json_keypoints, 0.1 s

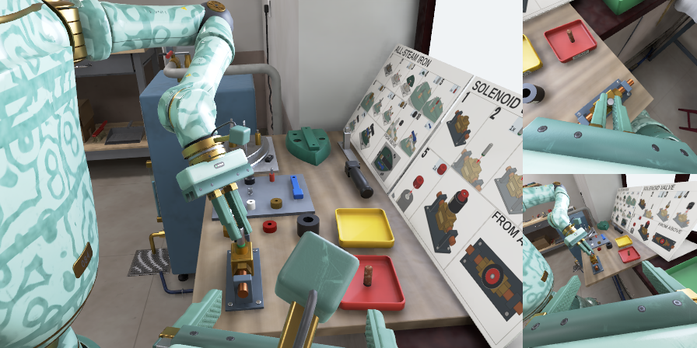R 435 -249 236, 17 92 -36, 98 -20 -4, 110. L 376 73 98, 36 -43 -83, -76 -65 1, 11. Camera 421 -467 465, -1 90 -45, 100 -1 -5
{"right": {"points": [413.8, -358.4, 279.4, 370.9, -235.6, 238.4, 498.2, -261.5, 233.4]}, "left": {"points": [332.6, 123.9, 197.9, 363.7, 62.3, 98.5, 387.4, 82.7, 98.2]}}

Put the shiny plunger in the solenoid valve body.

{"left": {"points": [332.0, 124.2, 192.5, 367.5, 66.3, 93.0, 382.6, 79.4, 92.8]}}
